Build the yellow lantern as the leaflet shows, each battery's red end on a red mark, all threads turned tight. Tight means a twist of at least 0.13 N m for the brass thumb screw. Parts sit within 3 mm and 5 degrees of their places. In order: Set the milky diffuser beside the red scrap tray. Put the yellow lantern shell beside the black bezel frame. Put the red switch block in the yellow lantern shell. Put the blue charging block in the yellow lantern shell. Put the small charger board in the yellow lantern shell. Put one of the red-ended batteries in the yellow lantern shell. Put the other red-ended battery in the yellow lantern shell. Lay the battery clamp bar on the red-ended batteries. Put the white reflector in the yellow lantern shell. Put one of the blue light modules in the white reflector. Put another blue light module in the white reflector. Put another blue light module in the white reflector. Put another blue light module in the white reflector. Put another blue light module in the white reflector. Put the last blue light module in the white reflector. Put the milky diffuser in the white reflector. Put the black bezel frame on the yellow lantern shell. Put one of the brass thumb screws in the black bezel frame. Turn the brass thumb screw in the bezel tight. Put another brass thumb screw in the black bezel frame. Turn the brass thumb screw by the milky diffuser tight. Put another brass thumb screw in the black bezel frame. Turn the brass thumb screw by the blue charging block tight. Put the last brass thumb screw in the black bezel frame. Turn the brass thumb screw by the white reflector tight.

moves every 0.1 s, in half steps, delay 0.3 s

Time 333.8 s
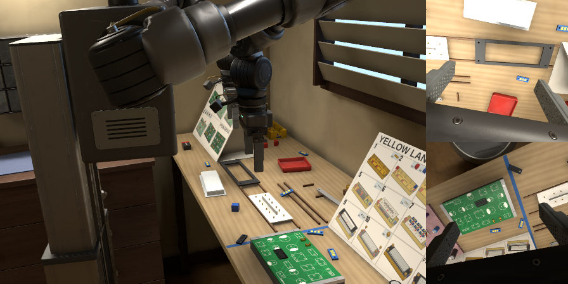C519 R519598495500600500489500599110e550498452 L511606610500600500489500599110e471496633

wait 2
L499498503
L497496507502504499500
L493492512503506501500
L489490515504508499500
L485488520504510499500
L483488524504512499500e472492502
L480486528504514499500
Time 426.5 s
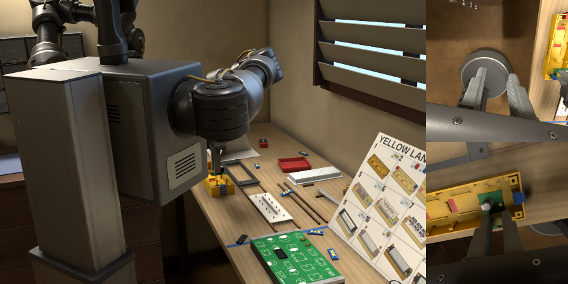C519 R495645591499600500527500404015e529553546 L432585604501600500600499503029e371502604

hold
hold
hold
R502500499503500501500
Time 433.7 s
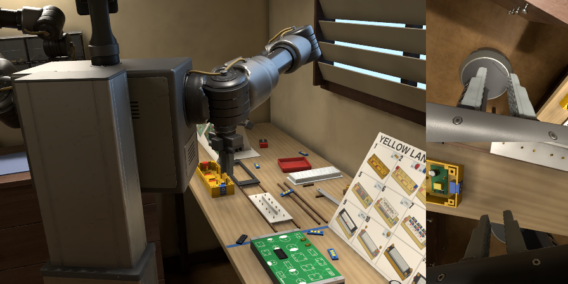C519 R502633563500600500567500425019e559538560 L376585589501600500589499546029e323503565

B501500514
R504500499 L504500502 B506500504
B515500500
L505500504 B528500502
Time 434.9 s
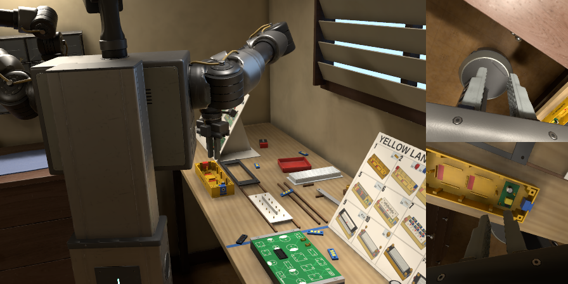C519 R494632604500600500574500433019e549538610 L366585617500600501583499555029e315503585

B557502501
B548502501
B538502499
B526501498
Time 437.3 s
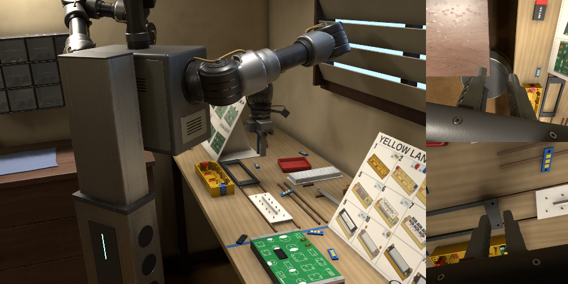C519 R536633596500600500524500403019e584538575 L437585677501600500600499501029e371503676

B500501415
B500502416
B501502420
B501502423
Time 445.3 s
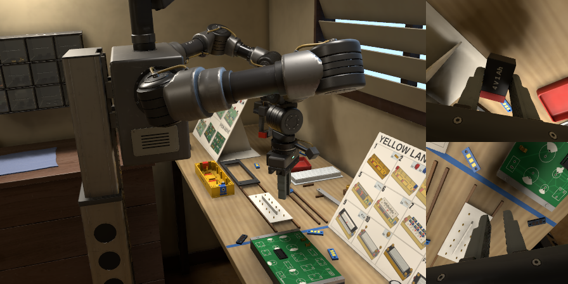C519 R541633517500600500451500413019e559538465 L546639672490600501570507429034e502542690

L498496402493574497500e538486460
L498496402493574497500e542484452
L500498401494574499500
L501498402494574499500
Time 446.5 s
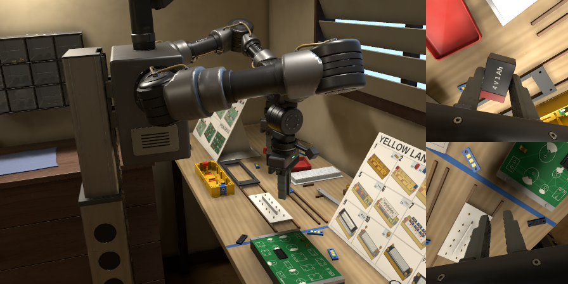C519 R541632517500600500451500413019e559538465 L546638615496600500435498424034e525537659

L499496403498572497500
L499498403498572497500
L499496403498572497500
L498498412499566498500
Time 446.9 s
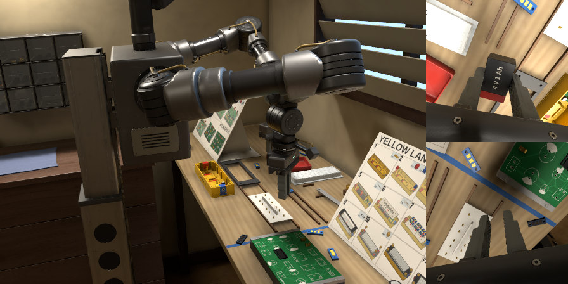C519 R541633517500600500451500413019e559538465 L546638597498600500407498463034e531535643

L498496423499556498500
L498498443499542498500
L498498462499528498500
L499500481499516498500
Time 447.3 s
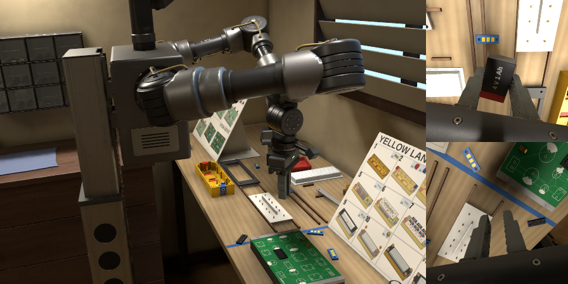C519 R541633517500600500451500413019e559538465 L546637581499600500400499502034e534534631

hold
hold
hold
B499500503
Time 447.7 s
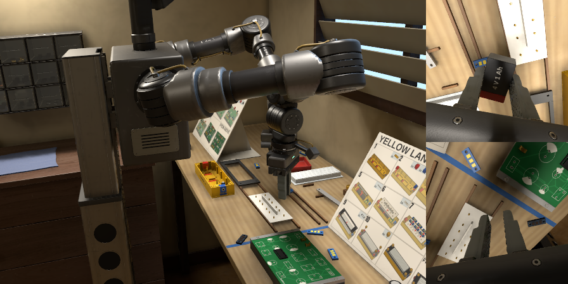C519 R541633517500600500451500413019e559538465 L546637573500600500403500524034e535534623

B497500513
B494500528
L498498504 B491500544
R499498506 B488499557
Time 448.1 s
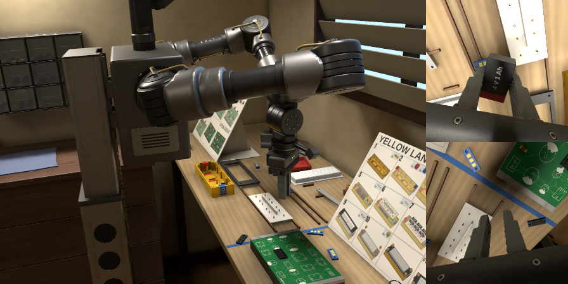C519 R541633517500600500452500413019e559538465 L546637573500600499403500524034e535534623

B486499568
B484499574
B484499577
B484499577
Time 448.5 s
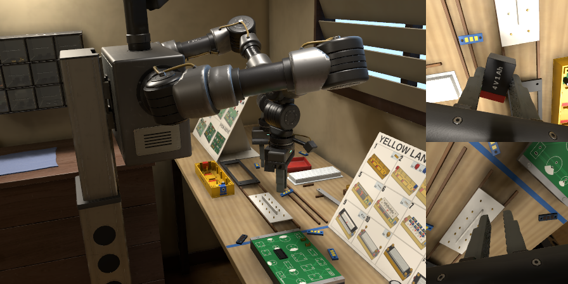C519 R540633532500600500466500406019e566538484 L536637589500600499400500509034e517534637

B484499576
L498500501501498502500 B485499570
B487499559
B490499547
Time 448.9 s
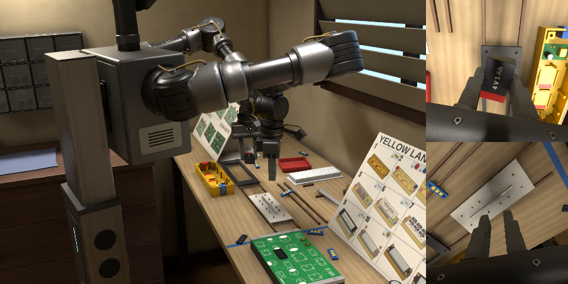C519 R535633553500600500487500401019e571538511 L519637607500600499401500487034e490534650

L503500498 B493500533
L505500497500502500500 B496500518
R501500497
hold
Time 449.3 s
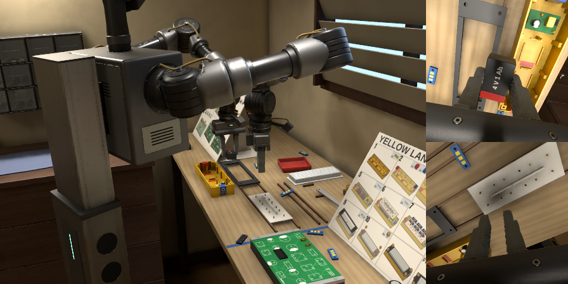C519 R529632566500600500501500400019e571538530 L505637617500600500404500472034e471534654

R501500497
L500498500
hold
hold
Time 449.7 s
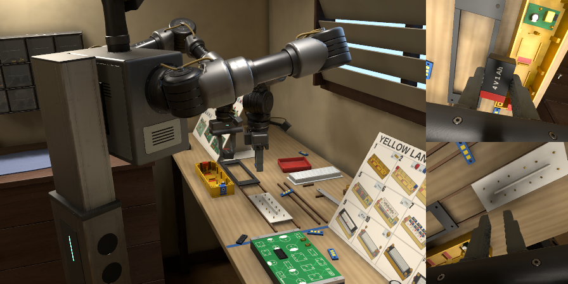C519 R529632566500600500502500400019e571538531 L505637617500600500404500472034e470534654

hold
L478502503
L455504502
L435508484500502500500
L433514459
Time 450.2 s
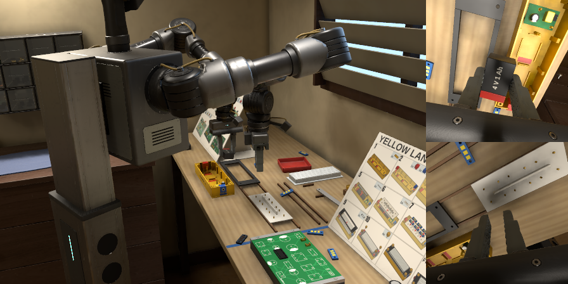C519 R529632566500600500502500400019e571538530 L505637617500600500404500472034e470534654

L452532441
L478546443
L497548463
L501540484
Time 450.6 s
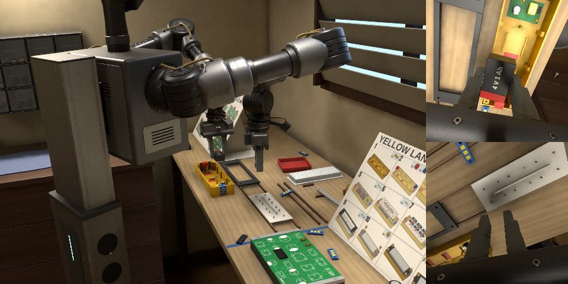C519 R529632566500600500502500400019e571538530 L494640613500600500404500473034e470536656

L499524498
hold
hold
hold
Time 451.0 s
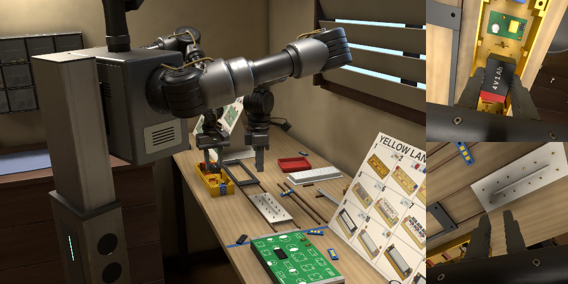C519 R529633566500600500502500400019e571538530 L493648606499600500404499473034e473543652

hold
L502502499501500494500
L501506497501500484500
L499508498503500479500
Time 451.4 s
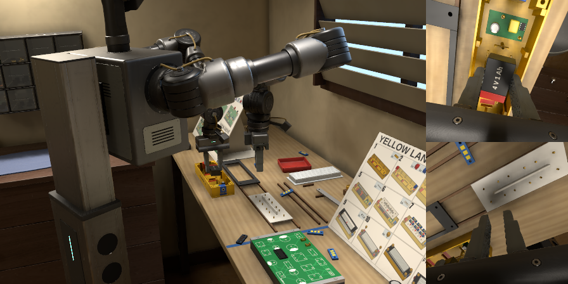C519 R529633566500600500502500400019e571538530 L493648606500600500404500473034e473543652

L499508498501500484500
L499510498
L500512500
L500512500
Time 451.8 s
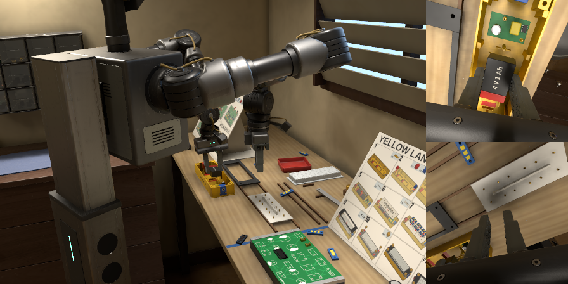C519 R529632566500600500502500400019e571538530 L493650606509600501404509473034e473544653

L500512500
L499510498
L500510500
L500510500
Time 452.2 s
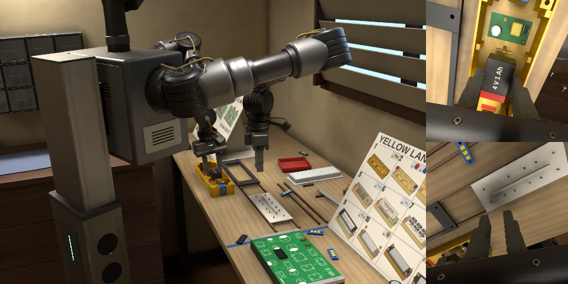C519 R529633566500600500502500400019e571538530 L493652606510599501404510473034e473547653

L500512500
L500512500
L500508500
L498506501
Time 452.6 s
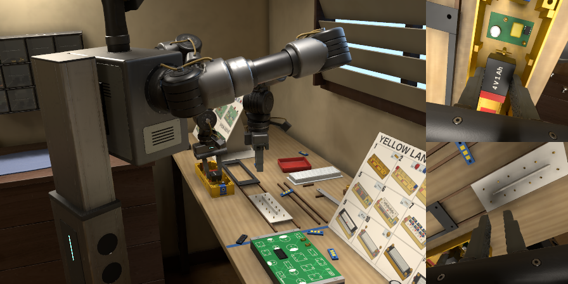C519 R529632566500600500502500400019e571538530 L493654606510599501404510473034e473549653

hold
L498502501
L500502500
hold
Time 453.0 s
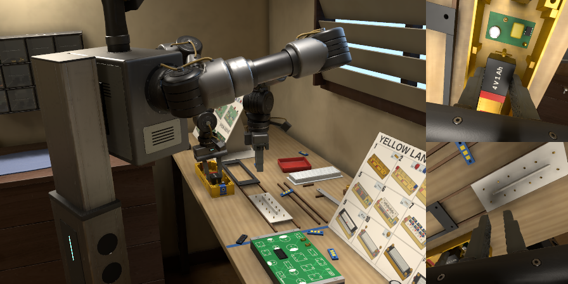C519 R529632566500600500502500400019e571538530 L493656606510599501404510473034e473550653

L500506500
L500508500
L500512500
L499512498
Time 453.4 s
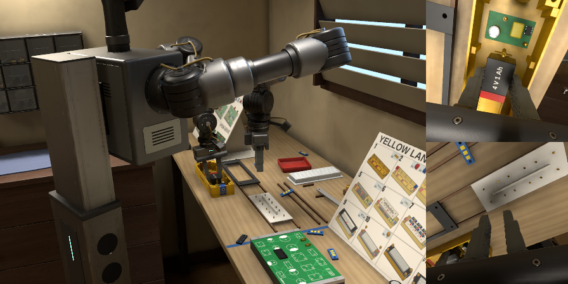C519 R529633566500600500502500400019e571538530 L493656606510599501404510473034e473550653

L500498500
hold
hold
hold
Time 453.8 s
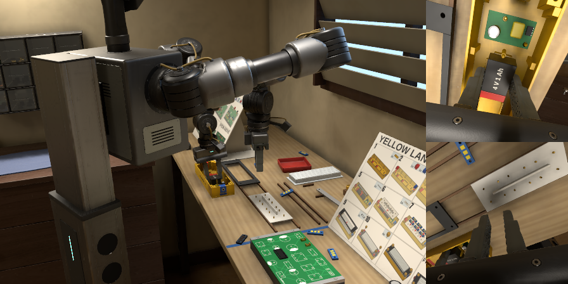C519 R529632566500600500502500400019e571538530 L492657606510599501404510473034e473551653

hold
hold
L500498500505500504500
L500498500516498513500
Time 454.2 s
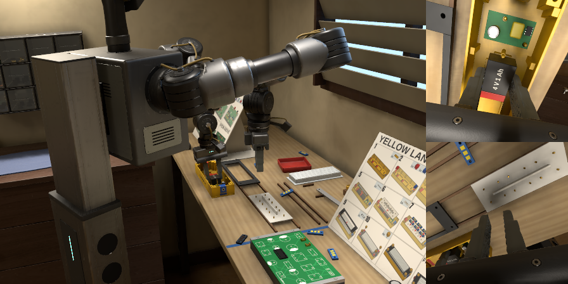C519 R529632566500600500502500400019e571538530 L493657606510599501404510473033e474551653

L500498500520498518500e530506448
L499498498513498513500
L498500501e502520496
L498502501
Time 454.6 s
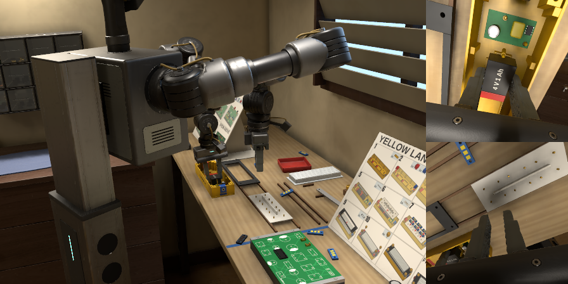C519 R529632566500600500502500400019e571538530 L493657606507600504404508473033e475550650

hold
hold
L500504500
L500506500
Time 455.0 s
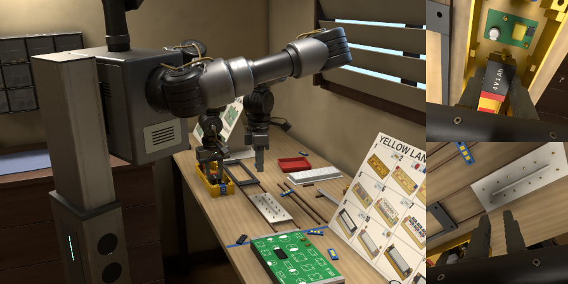C519 R529632566500600500502500400019e571538530 L493657606502599510404504472033e477553647

L500508500
L500508500
L500506500
hold
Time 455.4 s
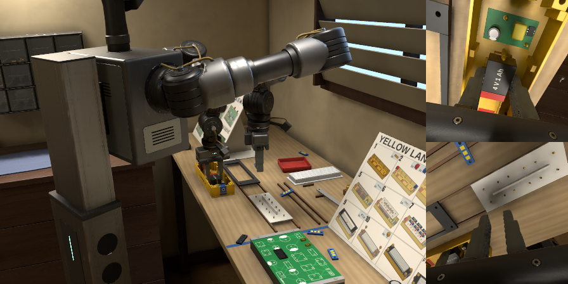C519 R529633566500600500502500400019e571538530 L493657606501599510404504472033e477553647

hold
L500500500
hold
hold
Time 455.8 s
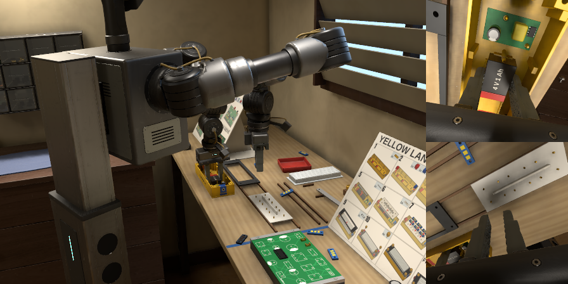C519 R529632566500600500502500400019e571538530 L493658606501599510404504472033e477554646

hold
hold
hold
L500500500500500500510
L500500500500500500504
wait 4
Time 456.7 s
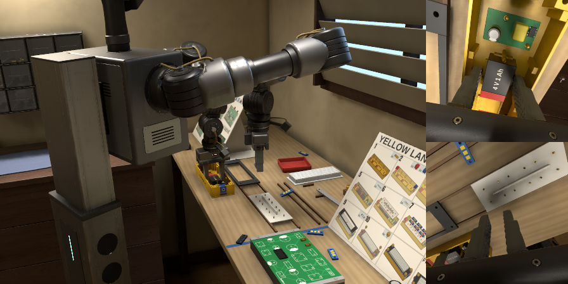C519 R529633566500600500502500400019e571538530 L493658606501599510404504472037e477554646

L499474498
L498446501500498500500
L497418509502492499500
L491412523499480498500
L486428546498460497500
L480454570497442495503
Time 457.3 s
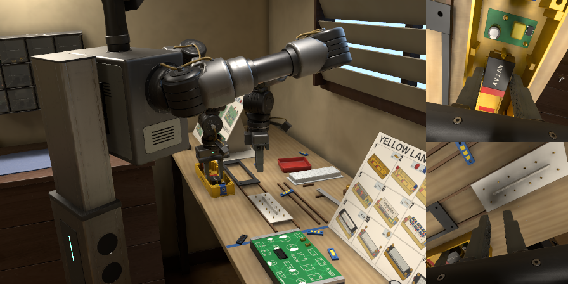C519 R529633566500600500502500400019e571538530 L493654606502599510404504472037e477551647

L474482586497428495500
L472494590495422493504
L470500591495422493500
L472500590498422494500e430498572
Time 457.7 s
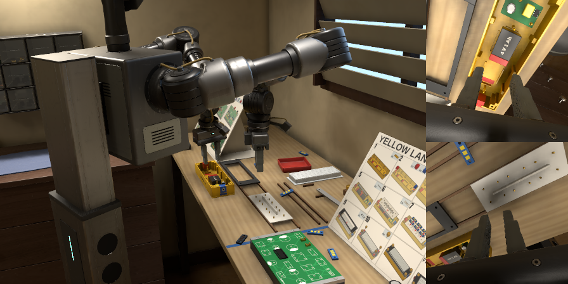C519 R529633566500600500502500400019e571538530 L490640616502600510416507447040e468540659

L470500591497422495500
L472500590497422495500
L471500592497422495500
L473500591498422497504
